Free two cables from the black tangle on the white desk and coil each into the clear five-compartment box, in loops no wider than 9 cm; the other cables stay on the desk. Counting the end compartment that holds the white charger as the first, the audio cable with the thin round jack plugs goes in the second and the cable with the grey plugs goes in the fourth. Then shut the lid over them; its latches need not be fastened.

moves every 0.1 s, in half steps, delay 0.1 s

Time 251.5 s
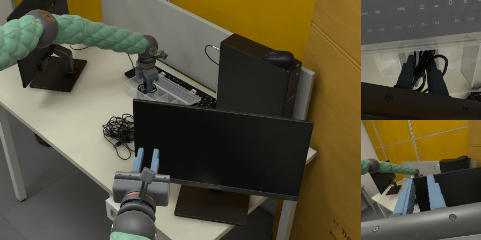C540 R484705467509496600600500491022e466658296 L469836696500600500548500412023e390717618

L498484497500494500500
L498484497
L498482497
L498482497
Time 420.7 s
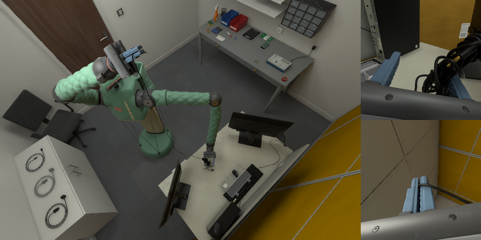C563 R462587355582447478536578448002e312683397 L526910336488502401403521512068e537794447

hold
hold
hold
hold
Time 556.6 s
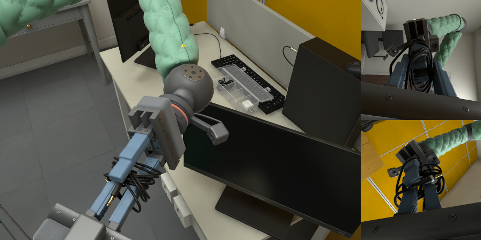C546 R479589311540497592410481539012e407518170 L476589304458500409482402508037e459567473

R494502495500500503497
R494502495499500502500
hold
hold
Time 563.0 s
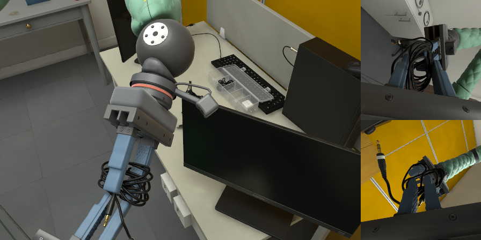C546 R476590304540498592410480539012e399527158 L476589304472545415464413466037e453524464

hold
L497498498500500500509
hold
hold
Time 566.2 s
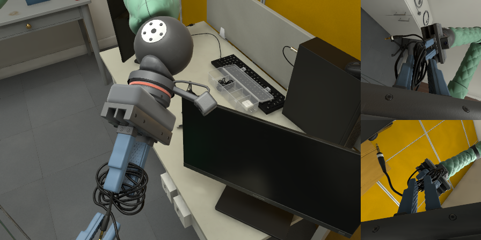C546 R472593296540498592412471538012e391547145 L475588303472545415464413466023e453523464

hold
R496496499496500492513
R497494498492500484518
R497494498491502478500
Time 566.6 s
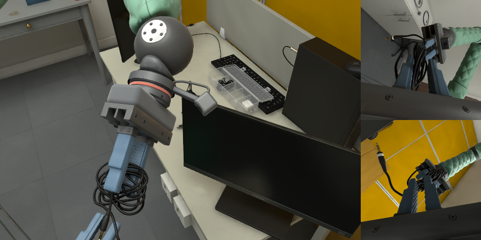C546 R472593296540499592411475538012e390547145 L475588303472545415464413466023e452523464

R496494499491502478500e502520497
R498494503494500485500e507526498
R500490507498500493500 L497496498
R501490511e515514504
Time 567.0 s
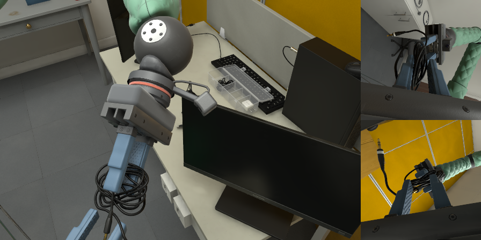C546 R473592297540499592409489539030e390550144 L475588303472545415464413466023e452523464

R499492514
R501490516
R501488516
R501490516
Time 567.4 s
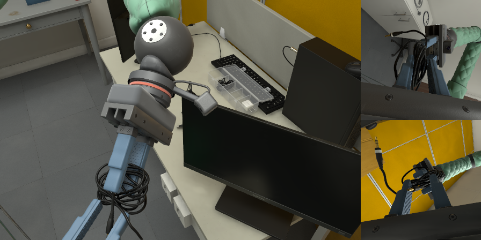C546 R474590300540498592409489540030e392553145 L475588303472545415464413466023e452523464

R499490514
R499490514500500500497e516550502
R501490516500500500509e512602491
R499492514e512624491
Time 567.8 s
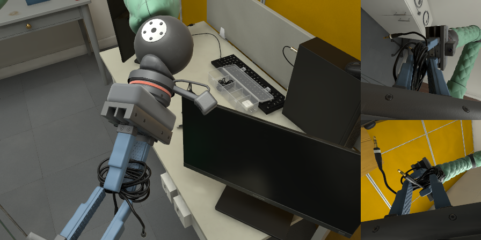C546 R475589303540499592409488539030e394556145 L475588303472544415464413466024e452523464

R497492513e508624499 Le510504493
R497492513501500496500e509608505 Le510506493
R496492515e510588510
R495492514e512550514
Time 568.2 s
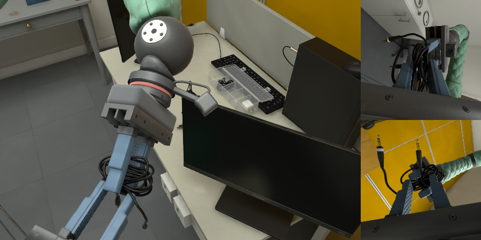C546 R476588304539499592409488539029e394583143 L476588303472545415464413466024e452523464

Re511510509
R494494511
R494494511e512486507
hold
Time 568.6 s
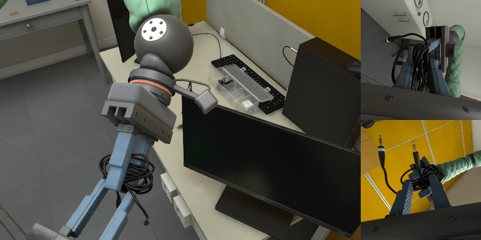C546 R476588305539499592409489539029e394590144 L476588303473545415464413466023e452523464

hold
hold
hold
R494494508500500500503 L492500497500502500497
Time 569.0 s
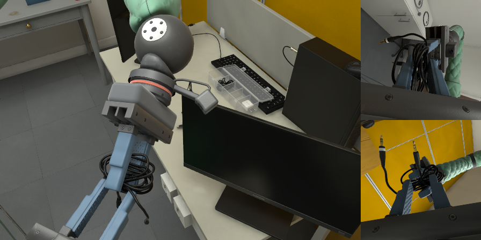C546 R476588305539499592409489539029e394591144 L476588303473545415464413466023e452523464

R492496507
Re509474505
L495498496500500500497
Re509486505
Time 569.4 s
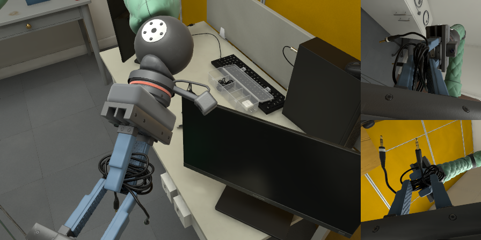C546 R476588305539499592409489539032e394589144 L475588303472544415464413467019e452523464

R494496505 L497498498500500500497
Re509486505
R492496504 L496496499500500500497
hold
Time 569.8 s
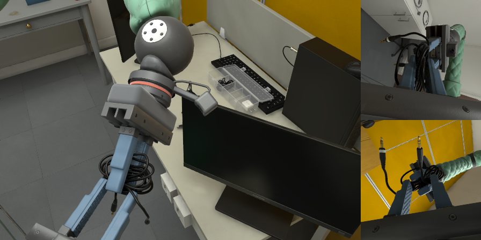C546 R476588305539499592409489539032e394588143 L475588303472544415464413467014e452524464

L496494499500500500497
hold
L497498498501500498497
hold
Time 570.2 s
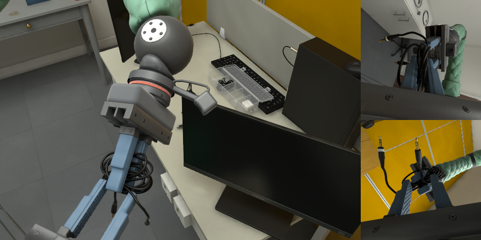C546 R476588305539499592409489539032e394587143 L475588303472544415464413467011e452524464

R494496505 L497498498500500500500
hold
hold
R493496510
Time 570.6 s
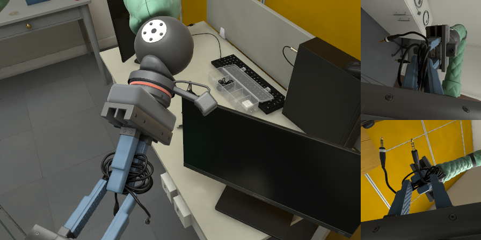C546 R476588304539499592409489539032e394587143 L476588303472544415464413466011e452524464

R491496511
hold
hold
L497496498500500500497
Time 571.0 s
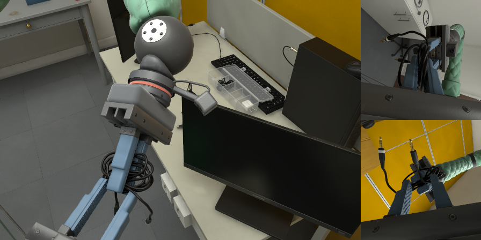C546 R476588305539499592409489539032e394591144 L475588303472544415464413466011e452524464

R490498507
R489500504503500500500
R488504499
R488510493501502498500e498470496
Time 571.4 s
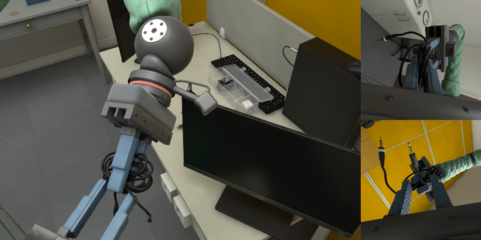C546 R475588304539498592409488539032e394591143 L475588303472544415464413467010e452524464

R487512487501502498497e492472494
R484518485e489474491
R481518485e487476490
R478524486500500500497e486488492
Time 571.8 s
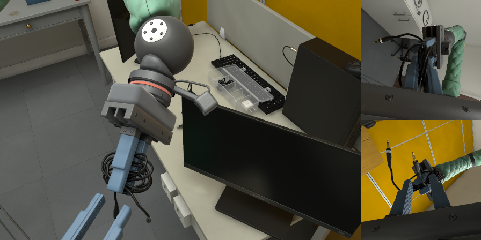C546 R473592301540497592409489540029e390587141 L475588303472544415464413467010e452524464

R478524486e485492491
R478524486500500500497e485500493
R476524482e479498489
R476520476500500500497e477486490
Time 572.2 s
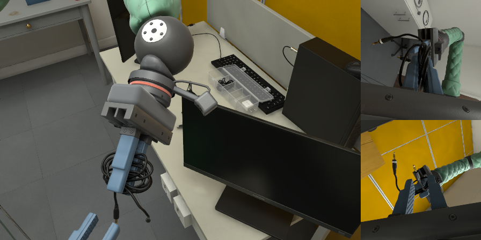C546 R470597297540497592409489540023e385590139 L475588303472544415464413467010e452524464

R477518477
R487508487500500500497
L496498499
hold
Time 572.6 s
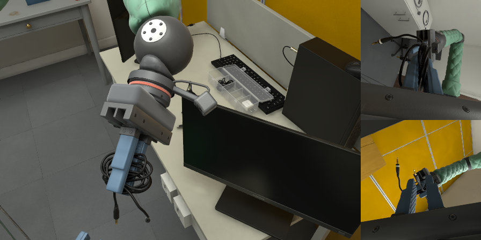C546 R466601294540497592409489540017e379590136 L475588303472544415464413467010e452524464

hold
hold
hold
R496498499
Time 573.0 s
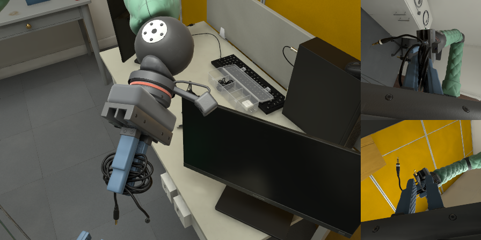C546 R467601294540497592409489540017e379589136 L475588303472544415464413467010e452524464

hold
hold
hold
R497498500 L513484538497514468500
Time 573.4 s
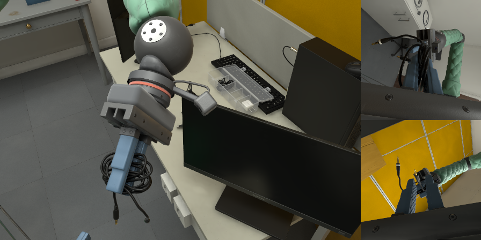C546 R467601294540497592409489540017e379589136 L475588303472544415464413467010e452524464

L527472579494528435500
L531466600493534424500
L532468603493536424500e458590574
L535472605497538425500e469632577
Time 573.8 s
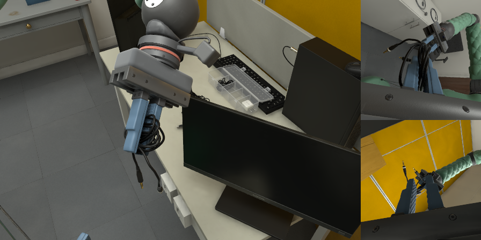C546 R466601293540497592409489540017e379589136 L482582322478553418419443485009e440535480

L537480609503534431500e468628564
L539486616506528436500e457610555
R497498498 L534490620508522443500e448590548
L529494623513520447500
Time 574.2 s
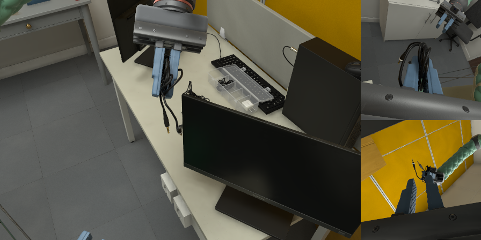C546 R467601294540497592409489540017e379589136 L490580343487563423402481502009e433556491

L526494624515520451500
L529496626518524453500
L531500627520526455500
R500498500 L532506626520526457500
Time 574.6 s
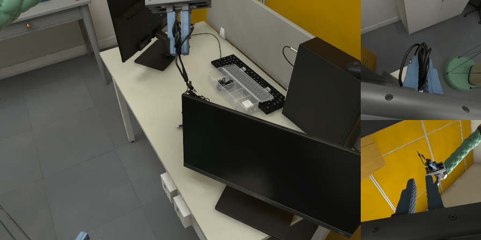C546 R466601294540497592409489540017e379589136 L497579371500573432403516518009e419572500

L533514621521524460500
L534526620524522463500e464546510
L534538617524518466500e468550508
L534544617524518468500e465548509
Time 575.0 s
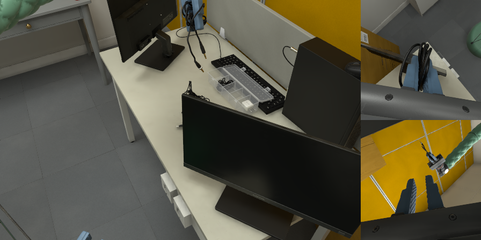C546 R467601294540497592409489540017e379588136 L506585401513582444417540539009e407587505

L533550614525518471500e467538507
L533552614527518475500e474530505
L534554612527520478500e478528503
L534552612527520481500e484522501
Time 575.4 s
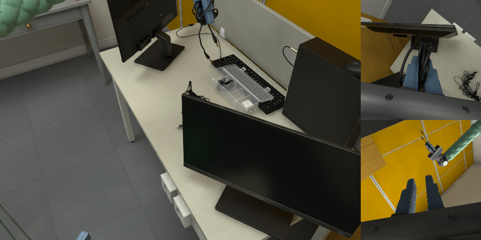C546 R467601294540497592409489540017e379588136 L514597426523588457432546557009e399597506

L536552614529522482500e486512502
L535556608528522486500e490504503
L537560607527522488500e497500500
L537568597525520494500e504488501
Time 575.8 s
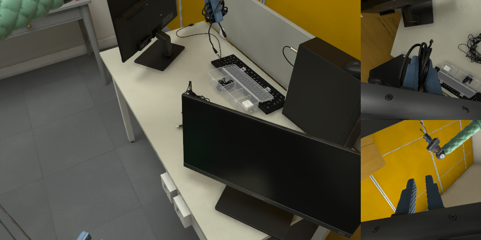C546 R467601294540497592409489540017e379588136 L521608448526592470446540574009e395600506

L540578589523518500500e518476499
L544584577520514503500e530468498
L547588574518514503500e535462497
L548592572518514503500e545458494
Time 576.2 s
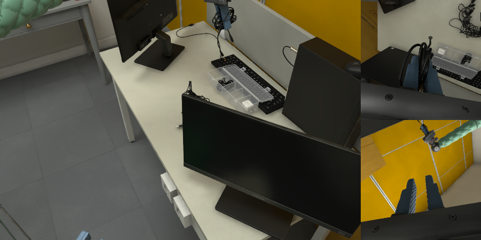C546 R467601294540497592409489540017e379588136 L530626467523595481455528585009e396598506

L548594572516514505500e555450492
L547590569515514507500e565440487
L546594571515516509500e579434480
L544590567514516508500
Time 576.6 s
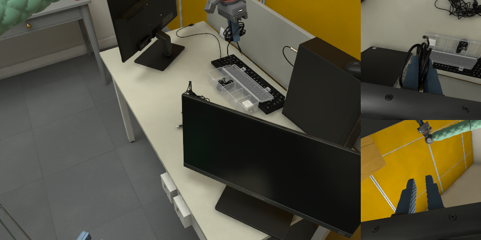C546 R467601294540497592409489540017e379588136 L542649485515598491465514593009e408587504

L542586563511514509500
L535580552510512510500
L531572544508510509500
L525568537507506508500
